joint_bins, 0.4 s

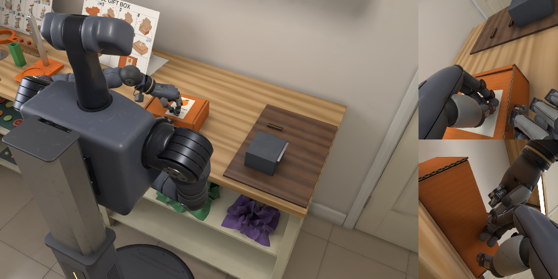R joints 19 -4 -85 83 -81 -103 65, 427 53 840, 75 -52 -41, 55 15 83, 15, tips 15 32 125, 24 62 125, 6 62 126, -10 40 66, -21 39 59. L joints 46 45 -60 119 54 -51 10, 478 58 883, 12 -17 -98, -57 80 -21, 0, tips 16 -50 122, 24 -55 126, 5 -46 123, -10 -43 56, -22 -42 51. Torso joints 672. Base. Camera -452 -531 1815, 65 31 -70, 45 -89 2

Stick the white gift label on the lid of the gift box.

128 128 128 128 128 128 128 45 128 128 128 128 128 128 128 128 128 128 128 128 128 128 128 128 128 128 128 128 128 128 1 128 127 128 128 128 128 129 129 128 128 128 128 128 128 128 128 128 128 128
